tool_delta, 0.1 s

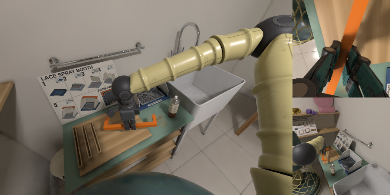R -78 477 317, 0 100 1, -9 -1 100, 16. Base. Camera 599, 0 68 73, 100 0 0

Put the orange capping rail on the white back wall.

R491541471500500532484 B500500500
